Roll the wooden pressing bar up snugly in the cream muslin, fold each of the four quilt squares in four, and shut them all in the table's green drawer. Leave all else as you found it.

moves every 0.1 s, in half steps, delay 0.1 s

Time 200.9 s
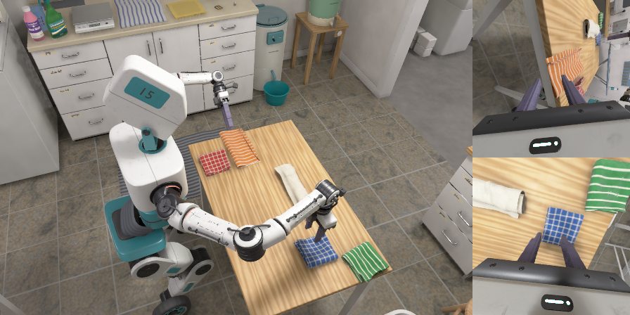C548 R568792420500600500538500408051e504731381 L491811583526559423517419444054e405757608

R510510478500510500500 L510508466496498502500
R508510482500508500500 L508508472498498502500
R504504490500506500500 L504502484
hold
hold
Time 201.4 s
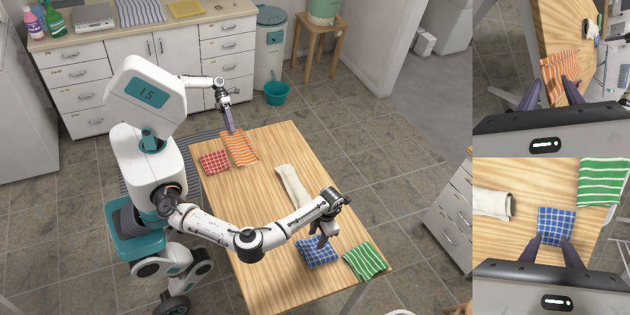C548 R569794417499600500532500405051e504732380 L493812577526558423518418445054e405758608

hold
hold
L500502500500500500460
L500502500500500500460
L500500500500500500460
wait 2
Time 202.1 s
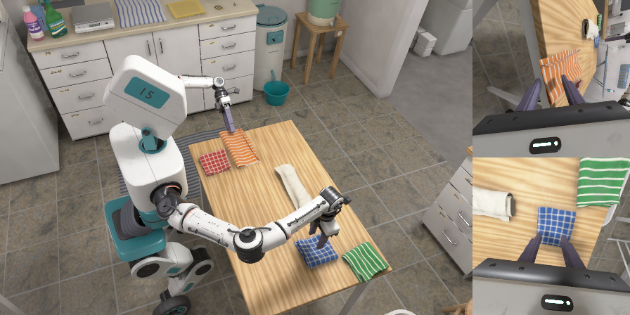C548 R569794417500600500532500405051e504732380 L493812577526558423518418445040e405758608

L500500500500500500460
hold
hold
hold
hold
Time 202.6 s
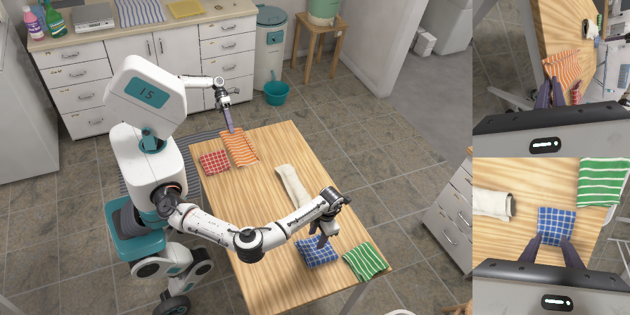C548 R569794417500600500532500405051e504732380 L493812577526557422518418446003e405758608

hold
hold
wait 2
L502488498508500504500e502478502
L504472494516500506500
L504458490524500508500
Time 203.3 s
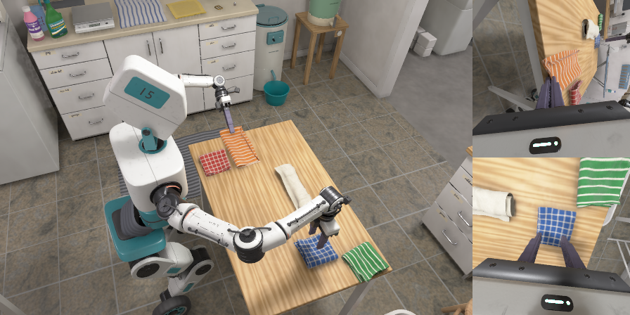C548 R569794417500600500532500405051e504732380 L493809577525562426520422441002e405754608

L504456488526500508500
L504458486526500508500
L506464482524500510500
L508466478526502510500
L510468476528502510500
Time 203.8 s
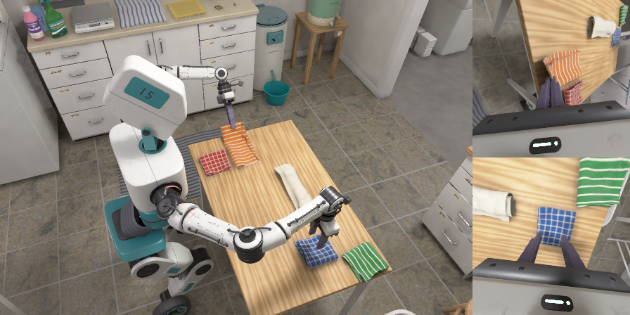C548 R569794417500600500532500405051e504732380 L495799572519580443526440424002e407744607

L512472472530500510500
L512476472530500510500
L510480472528500510500e538454480
L510482472528500508500
L512484470528500508500
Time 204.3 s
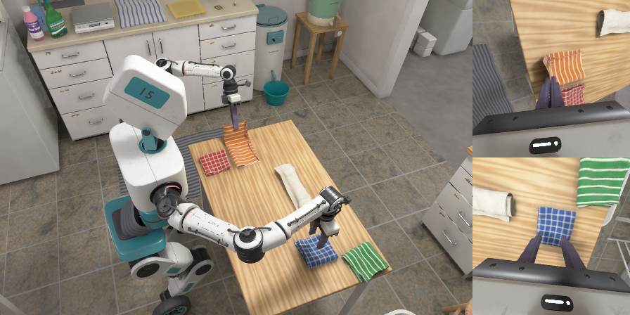C548 R569794417500600500532500405051e504732380 L498792565511594468530466411002e417732602

L512486468528500510500
L512488468528500510500
L512490468528500510500
L512492468528500510500
L514496466528500508500
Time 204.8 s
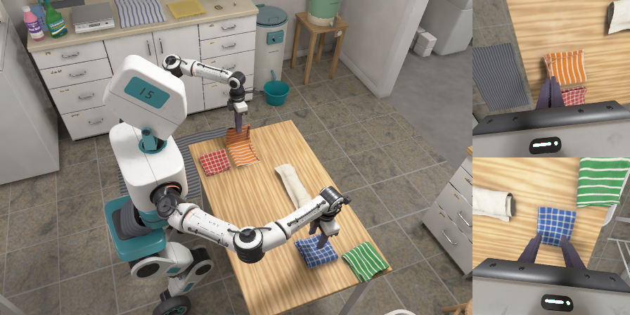C548 R569794417500600500532500405051e504732380 L501789556502600494532494405002e431723592

L514502464528500508500
L514506462528500510500e558474432
L514510460528500510500
L514514460528500508500
L514518464526500508500
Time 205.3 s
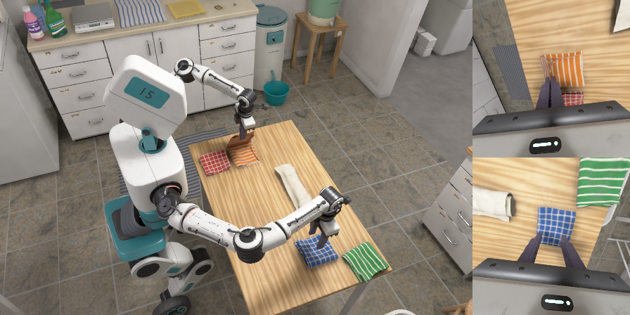C548 R569794417500600500532500405051e504732380 L505791546493598520532522408002e447718573

L514520464522500508500
L514526464520502506500
L512530466520502506500
L512530472516500504500
L510528478512500504500
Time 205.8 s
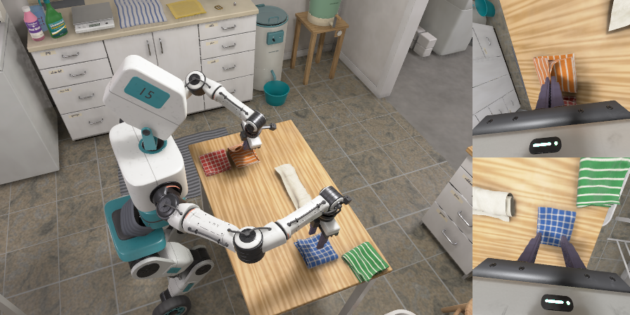C548 R569794417500600500532500405051e504732380 L508798537487591539529541414002e458722555

L506516488506500502500
hold
R500500500 L498500500500500500500
hold
hold
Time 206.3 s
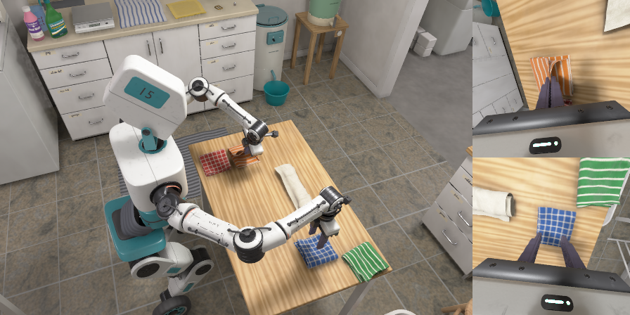C548 R569794417500600500532500405051e504732380 L509800535486590541529544415002e460724552

hold
L502506494502500500500
L504514490504500502500
L506518486506500502500
L506520484506500502500e512512466
L504520484506500502500
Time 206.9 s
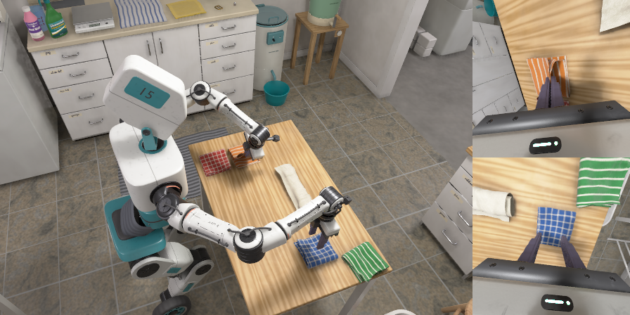C548 R569794417500600500532500405051e504732380 L510804532485588545528547417002e462726547

L504518486506500502500
L506516488506500500500
L504514490504500500500
L502508494
L500502498502500500500
